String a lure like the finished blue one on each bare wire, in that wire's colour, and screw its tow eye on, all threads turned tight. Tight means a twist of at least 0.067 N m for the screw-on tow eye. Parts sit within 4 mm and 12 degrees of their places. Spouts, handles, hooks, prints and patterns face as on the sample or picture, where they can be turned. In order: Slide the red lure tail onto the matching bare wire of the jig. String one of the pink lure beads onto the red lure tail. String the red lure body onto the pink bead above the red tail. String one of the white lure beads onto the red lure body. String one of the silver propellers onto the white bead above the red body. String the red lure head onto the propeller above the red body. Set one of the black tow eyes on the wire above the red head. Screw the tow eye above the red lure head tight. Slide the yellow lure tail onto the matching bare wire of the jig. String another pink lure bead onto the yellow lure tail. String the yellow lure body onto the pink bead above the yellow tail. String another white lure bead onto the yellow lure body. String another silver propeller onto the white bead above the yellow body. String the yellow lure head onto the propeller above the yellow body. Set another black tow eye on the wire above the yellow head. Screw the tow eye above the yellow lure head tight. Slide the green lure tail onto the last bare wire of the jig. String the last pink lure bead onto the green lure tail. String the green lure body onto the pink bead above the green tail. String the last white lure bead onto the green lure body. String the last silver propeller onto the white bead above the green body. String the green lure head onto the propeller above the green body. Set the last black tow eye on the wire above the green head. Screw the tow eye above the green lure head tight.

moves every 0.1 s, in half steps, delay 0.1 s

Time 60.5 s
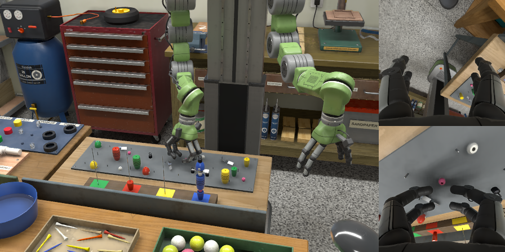C530 R493714555485597480580500440029t518477631i518523630m482522630r482478630e494661644 L603678494501600500405501470126t518574647i518426647m482426647r482574647e595630569

hold
hold
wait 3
R499510503
R499520503
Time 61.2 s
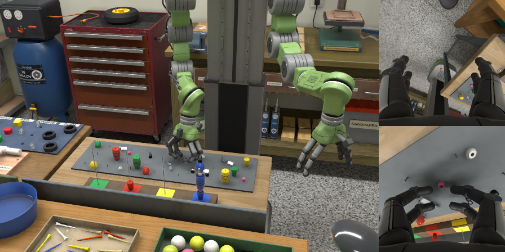C530 R494714555485597480580500440029t518477631i518523630m482522630r482478630e494661645 L603678494501600500405501470126t518574647i518426647m482426647r482574647e595630569

R499520503
R501512502502498499500
hold
R499502503500500500500
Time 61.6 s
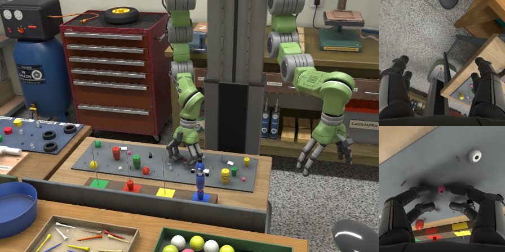C530 R494718555485597480580500441029t518477630i518522630m482522630r482478630e494661644 L603678494501600500405501470126t518574647i518426647m482426647r482574647e595630569

hold
Ri500500501
Rt501501501
hold
Rt500503500i500498501m500497500r500503500
R499500503t500505500i500495500m500495500r500505500
R499498503
